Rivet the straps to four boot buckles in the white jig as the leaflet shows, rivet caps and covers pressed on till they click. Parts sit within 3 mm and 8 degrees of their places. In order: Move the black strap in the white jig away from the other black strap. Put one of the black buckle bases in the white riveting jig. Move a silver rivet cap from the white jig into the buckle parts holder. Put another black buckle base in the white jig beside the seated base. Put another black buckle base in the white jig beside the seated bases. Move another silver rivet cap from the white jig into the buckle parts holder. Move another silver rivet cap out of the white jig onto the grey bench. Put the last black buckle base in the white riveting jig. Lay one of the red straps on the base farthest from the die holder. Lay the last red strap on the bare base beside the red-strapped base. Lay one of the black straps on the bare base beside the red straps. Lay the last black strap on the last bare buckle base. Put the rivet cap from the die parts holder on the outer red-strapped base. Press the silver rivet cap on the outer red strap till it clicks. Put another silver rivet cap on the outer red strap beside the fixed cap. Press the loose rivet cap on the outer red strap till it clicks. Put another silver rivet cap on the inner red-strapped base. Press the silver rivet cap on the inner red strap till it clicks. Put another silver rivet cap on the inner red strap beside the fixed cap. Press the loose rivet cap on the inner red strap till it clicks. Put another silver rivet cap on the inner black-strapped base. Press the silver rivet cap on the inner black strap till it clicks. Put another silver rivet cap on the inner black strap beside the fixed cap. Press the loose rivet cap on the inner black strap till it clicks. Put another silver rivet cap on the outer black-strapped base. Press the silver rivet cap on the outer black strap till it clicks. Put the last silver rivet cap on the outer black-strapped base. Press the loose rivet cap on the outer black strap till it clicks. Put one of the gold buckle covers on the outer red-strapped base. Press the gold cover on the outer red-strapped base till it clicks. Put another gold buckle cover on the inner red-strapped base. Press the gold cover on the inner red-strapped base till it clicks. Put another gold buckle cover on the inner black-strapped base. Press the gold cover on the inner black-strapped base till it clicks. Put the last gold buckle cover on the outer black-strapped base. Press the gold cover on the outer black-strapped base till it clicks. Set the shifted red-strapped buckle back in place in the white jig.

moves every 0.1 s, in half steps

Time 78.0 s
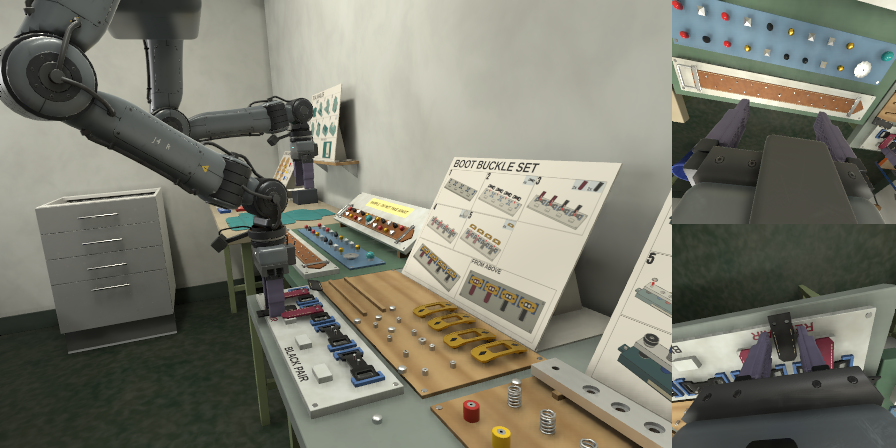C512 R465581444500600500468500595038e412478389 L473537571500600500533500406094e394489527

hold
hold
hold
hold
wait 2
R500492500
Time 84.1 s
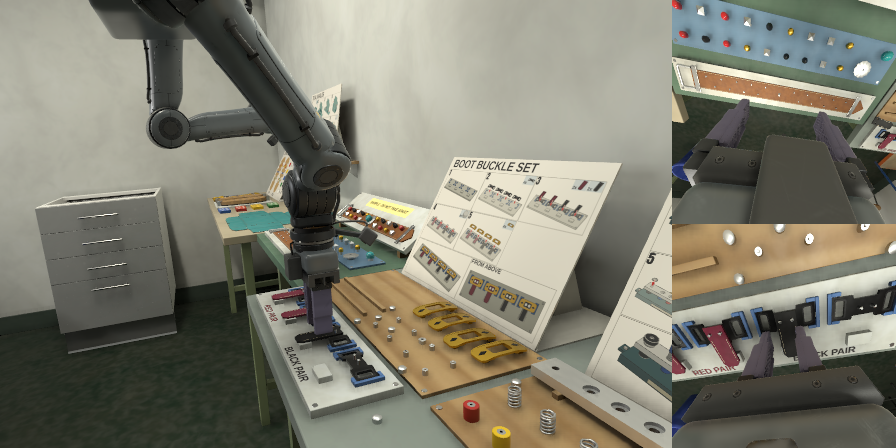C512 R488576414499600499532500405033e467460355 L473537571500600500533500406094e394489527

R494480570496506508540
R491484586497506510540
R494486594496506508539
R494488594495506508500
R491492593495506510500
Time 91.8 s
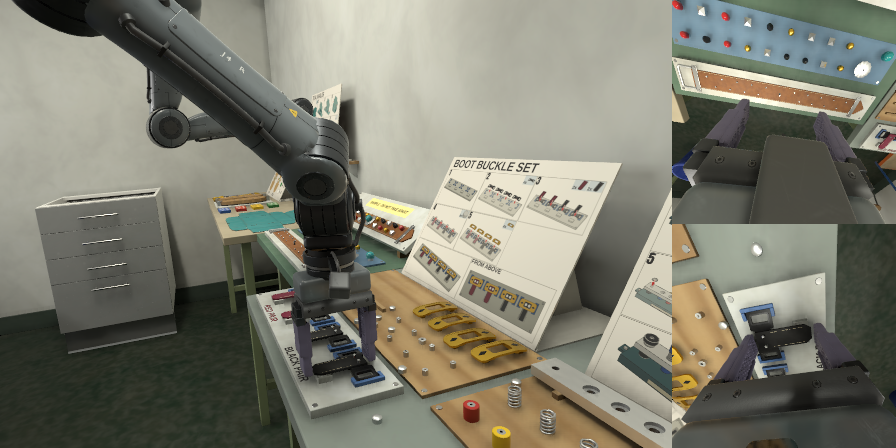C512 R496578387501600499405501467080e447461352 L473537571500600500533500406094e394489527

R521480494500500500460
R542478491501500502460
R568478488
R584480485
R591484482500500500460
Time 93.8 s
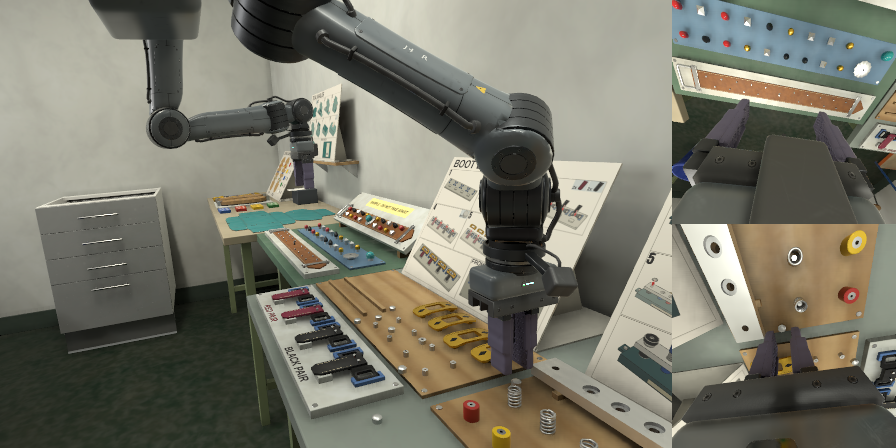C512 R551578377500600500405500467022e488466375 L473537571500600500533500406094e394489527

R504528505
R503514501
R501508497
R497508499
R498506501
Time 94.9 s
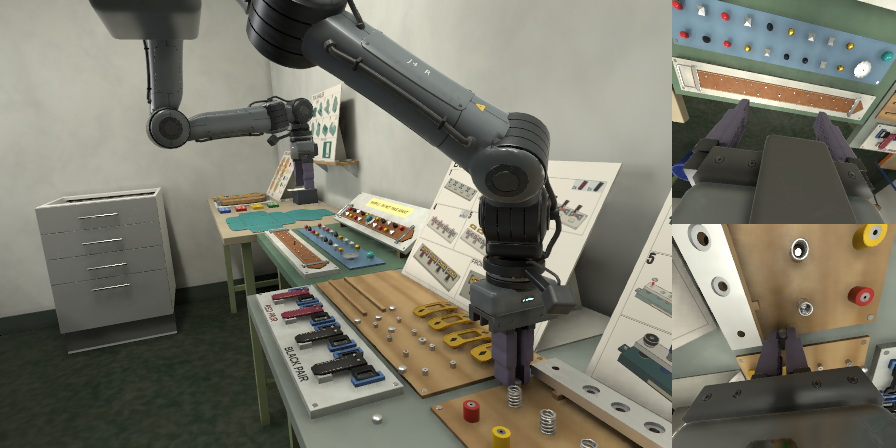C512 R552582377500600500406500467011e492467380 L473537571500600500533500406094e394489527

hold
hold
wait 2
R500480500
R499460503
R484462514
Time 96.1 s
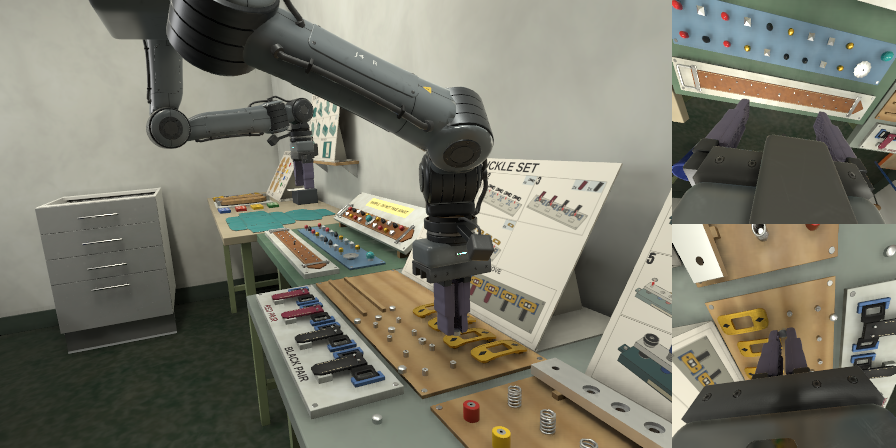C512 R535571396500600500405500467011e474469368 L473537571500600500533500406094e395489527

R430486583
R432488582
R429490581
R429494581
R429496581
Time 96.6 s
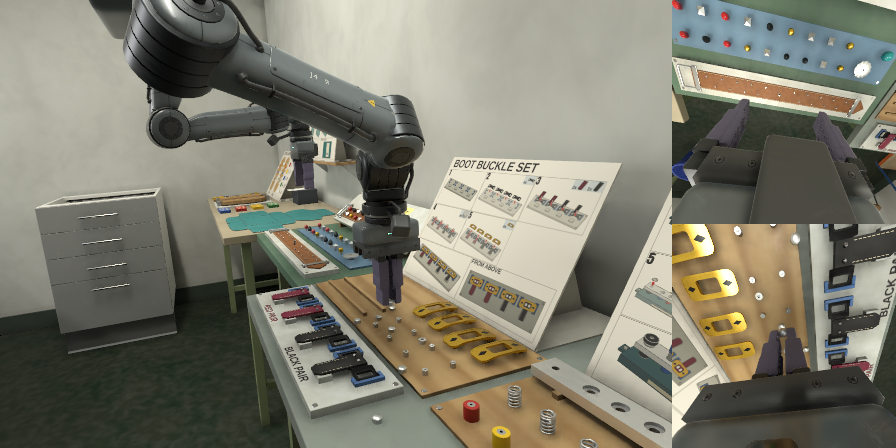C512 R515568418500600500405500467011e462474369 L473537571500600500533500406094e394489527

R431498580
R429500579e463524528
R429502581
R429504581
R431504580
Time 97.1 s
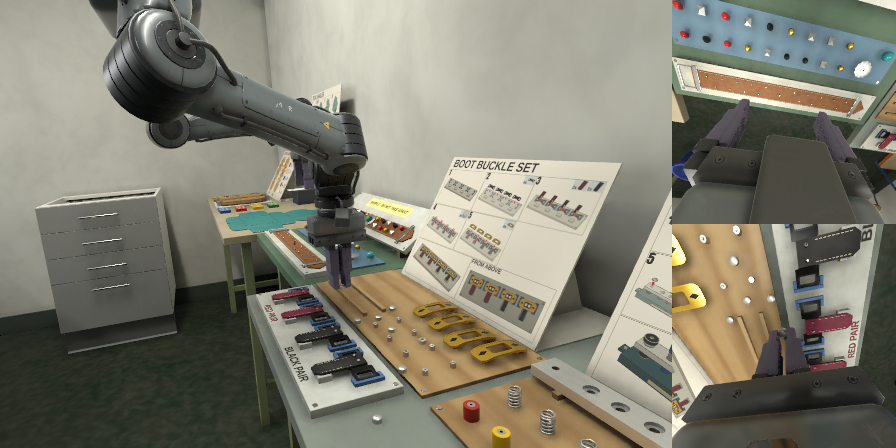C512 R496569441500600500405500467011e453480376 L473537571500600500533500406094e394489527

R430504578
R430506578
R440506569
R450506556
R467508538
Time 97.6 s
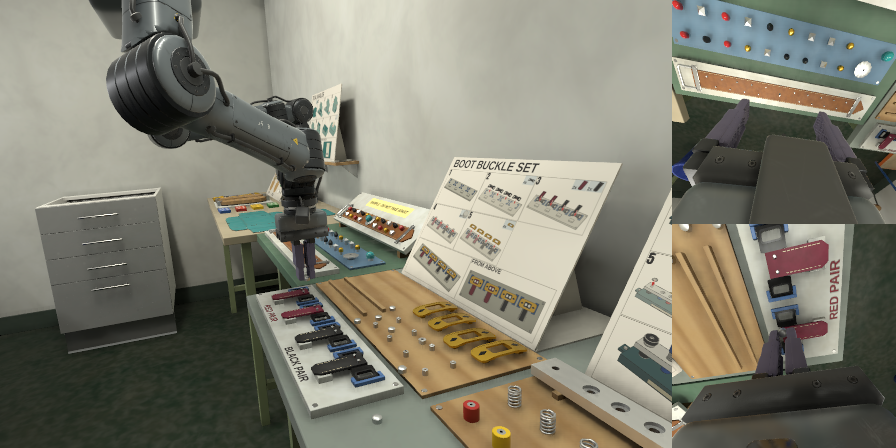C512 R479570459500600500406500467011e450483383 L473537571500600500533500406094e394489527

R482506521
R493504509
R497502503
hold
hold
R500516500
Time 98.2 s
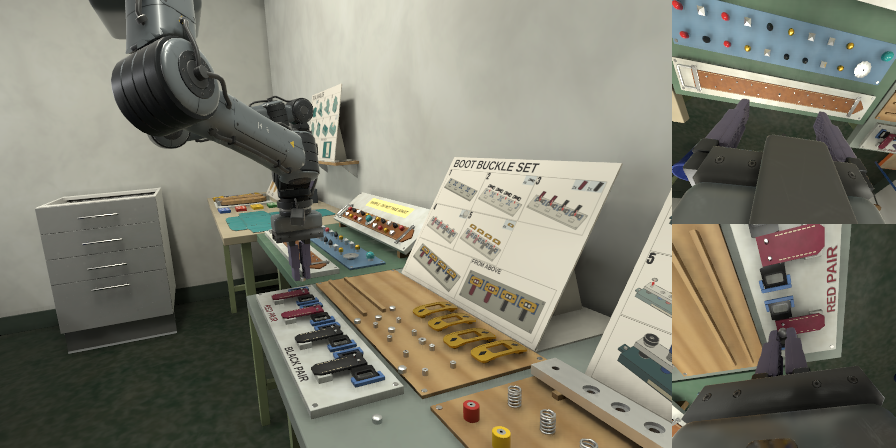C512 R477571461500600500406500467011e451484385 L473537571500600500533500406094e394489527

R500528500
R502524499
R500514500
R500510500
R500510500
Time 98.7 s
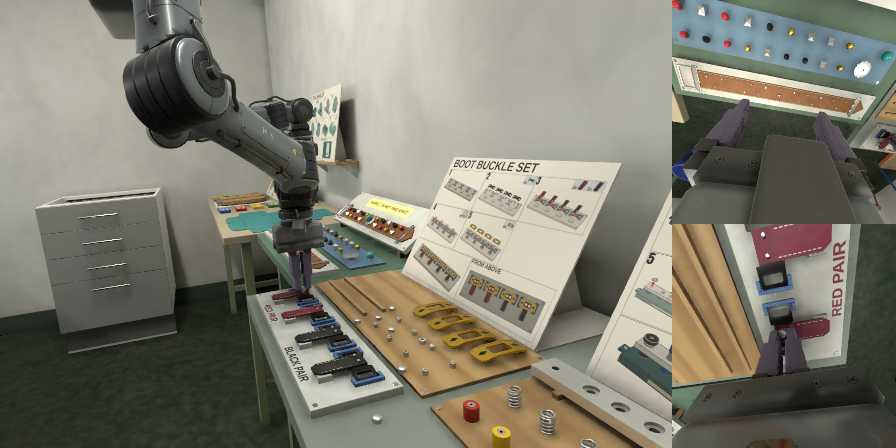C512 R477577461500600500406500467011e454484385 L473537571500600500533500406094e394489527

R502506499
R500504500
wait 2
R500502500500500500510
R500502500500500500506
hold
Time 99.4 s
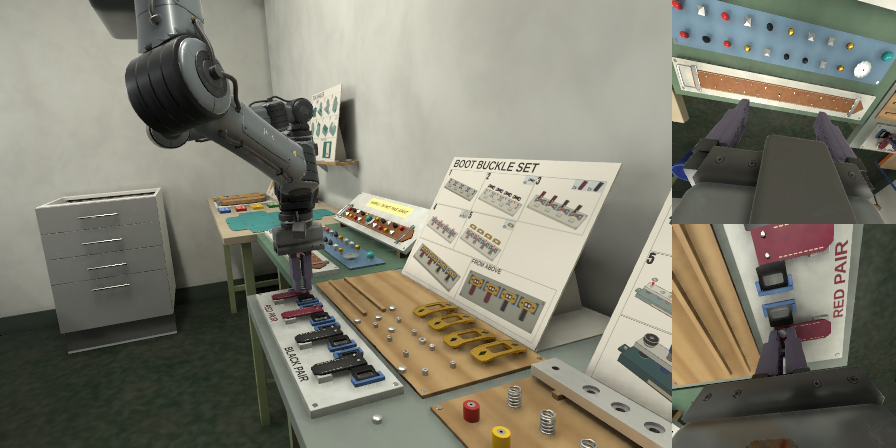C512 R477577461500600500406500467016e455484385 L473537571500600500533500406094e394489527

hold
R500494500
R500486500
R504486501
R514492503
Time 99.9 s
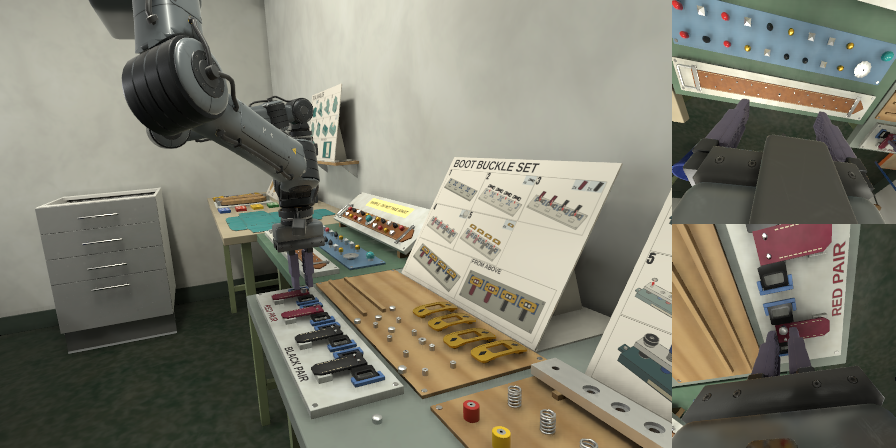C512 R478575461500600500405500467017e454484385 L473537571500600500533500406094e394489527

R517500505
R512506504
R503508501
R498510501
R498512501
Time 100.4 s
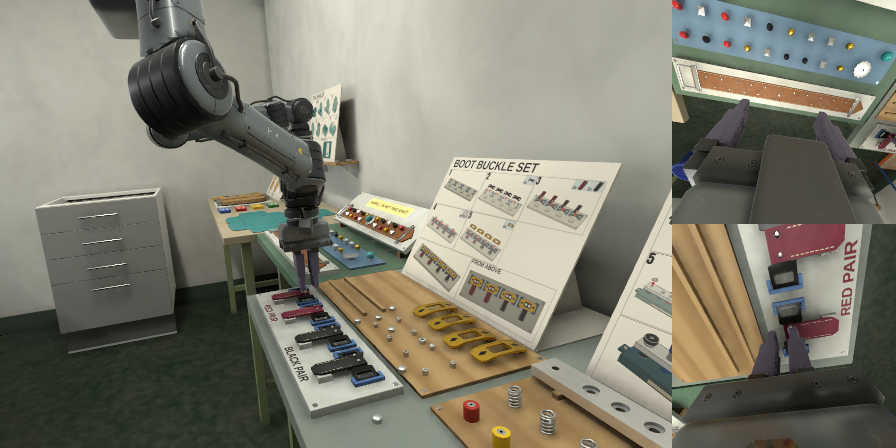C512 R480576462500600500406500467017e455484387 L473537571500600500533500406094e394489527

R497514499
R497518499
R497518499
R497520499
hold
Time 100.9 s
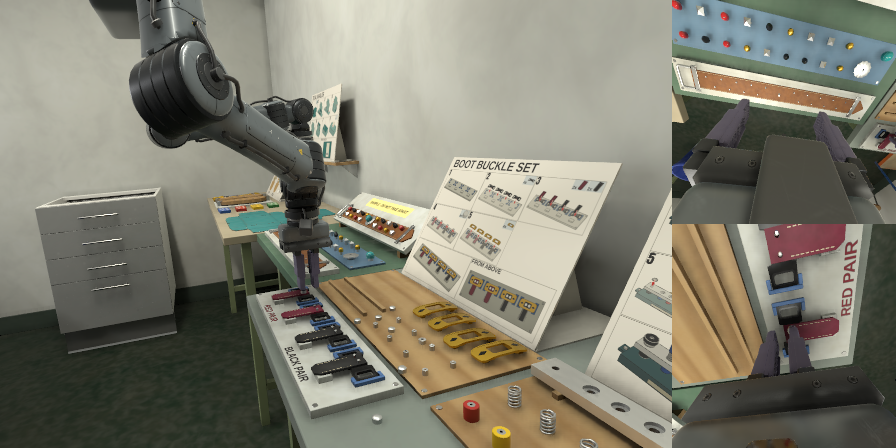C512 R480576462500600500406500467017e455485387 L473537571500600500533500406094e394489527

hold
R497506499
R501494497502504499504
R517484489502518499500
R540480481499534498500
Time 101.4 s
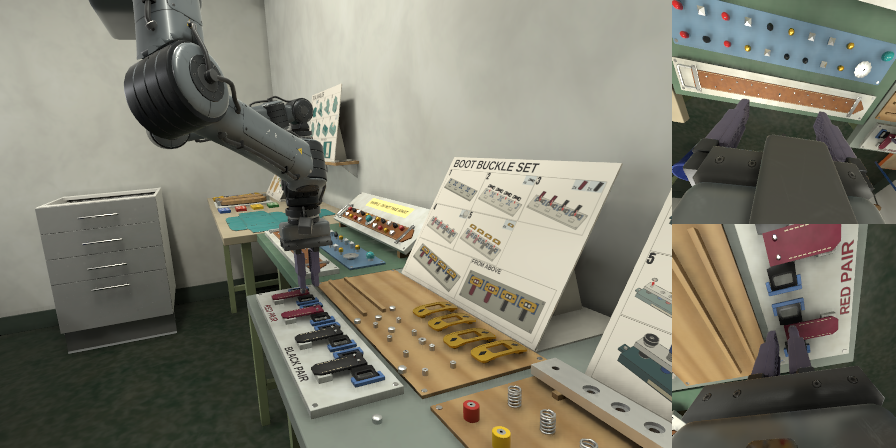C512 R482575461500600500404499473018e453485387 L473537571500600500533500406094e394490527

R564482471499554498500
R580488463502570499500
R584494457500576500500
R585500459500576500500
R586506461500576500500
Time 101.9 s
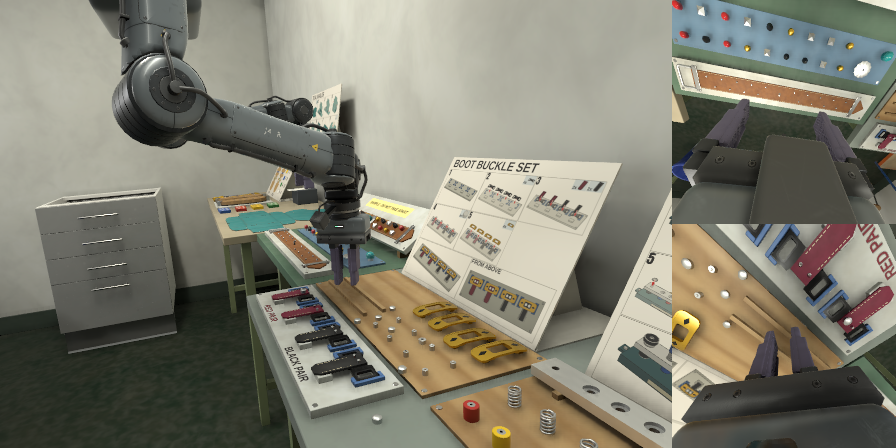C512 R503572451500600500407500536021e445487394 L473537571500600500533500406094e394489527

R585510459499574498500
R574512465499566498500
R560514472500554500500
R542516481500538500500
R526512489499522498500
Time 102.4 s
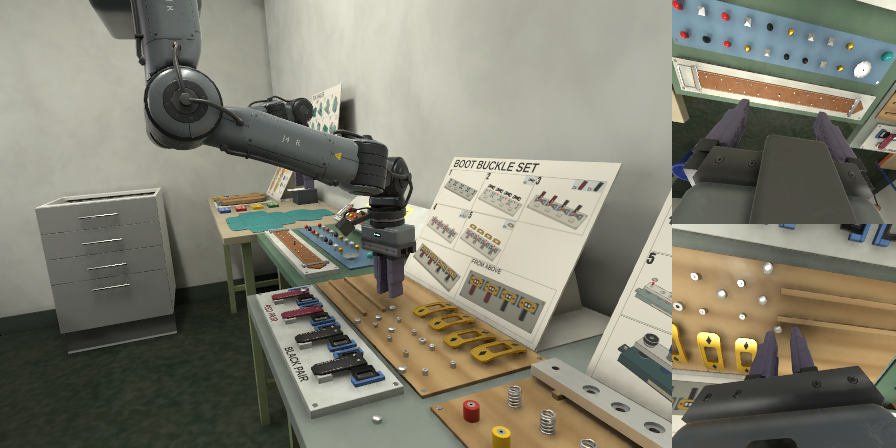C512 R521576443499600501441499581021e449489403 L473537571500600500533500406094e394489527

R511508494
hold
R500500500
hold
R499502498
R500516500
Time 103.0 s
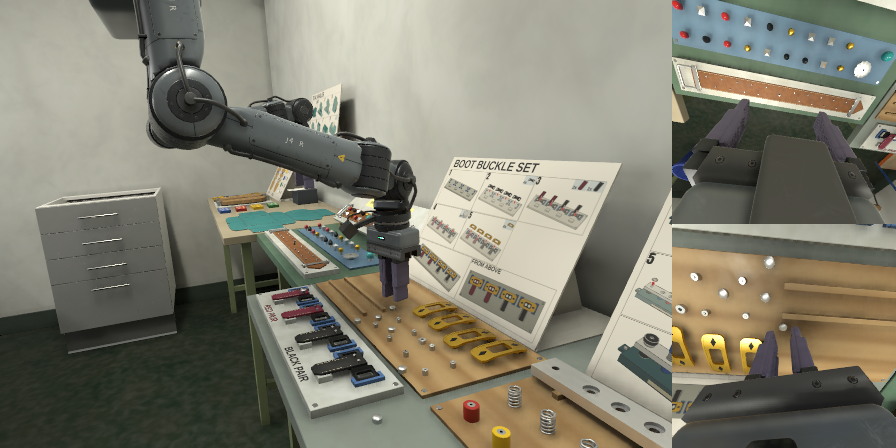C512 R522577442500600500444500583021e450489403 L473537571500600500533500406094e394489527

R500530500
R503526501
R501514502
hold
hold
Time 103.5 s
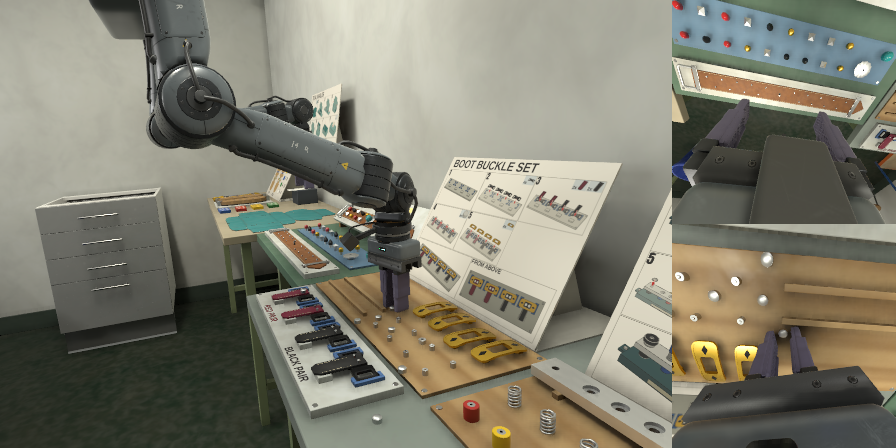C512 R523582442500600500444500583021e453489402 L473537571500600500533500406094e394489527

R500500500500500500479
hold
hold
hold
hold
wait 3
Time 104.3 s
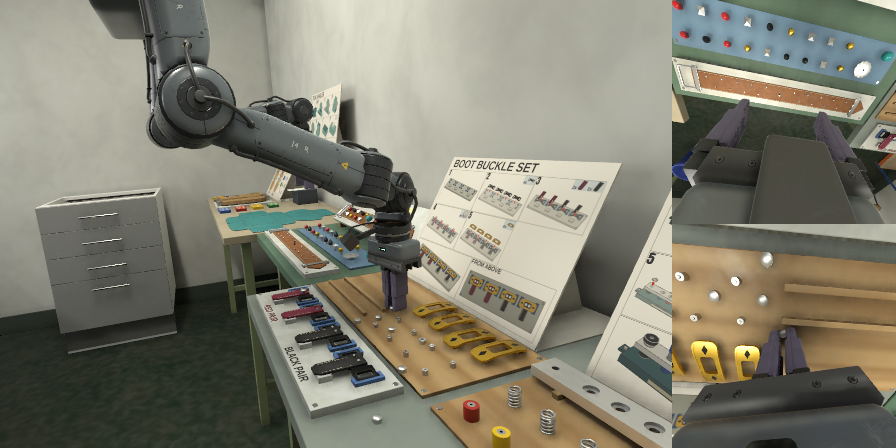C512 R523582442500600500444500583011e453489402 L473537571500600500533500406094e394489527

R500492500
R496482501500498500500
R478476510500484500500
R455474523500466500500
R429474534498446501500
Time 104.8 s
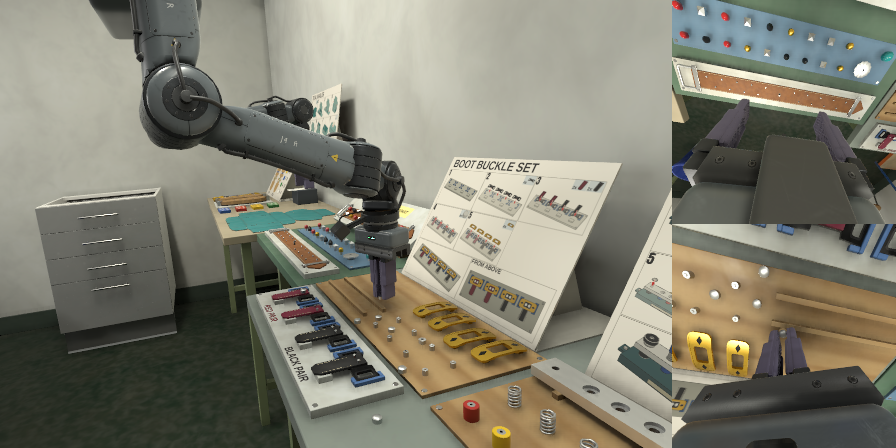C512 R516576445501600500429500571011e448489400 L473537571500600500533500406094e394489527

R413474542500430500500
R408480546501424502500
R406488547501424502500
R407494549500424500500
R408498546500426500500
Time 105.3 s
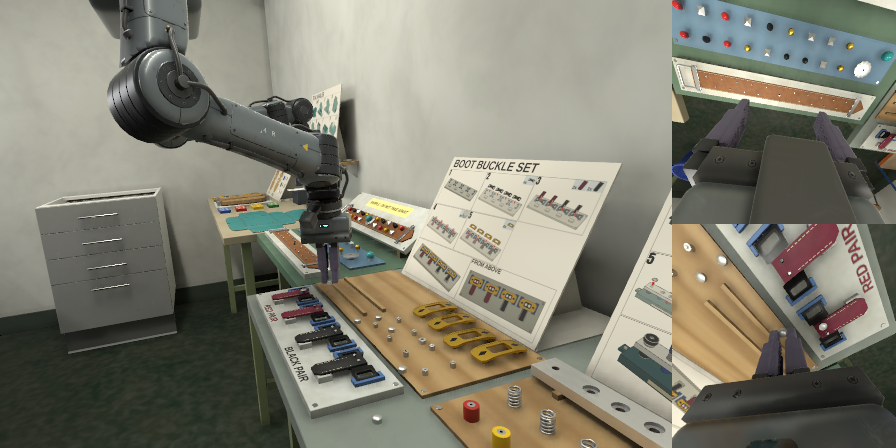C512 R490572458501600500400501505011e447486389 L473537571500600500533500406094e394489527

R421504541501434502500
R434508535501446502500
R455510523501464502500
R473510514500478500500
R489508506500490500500
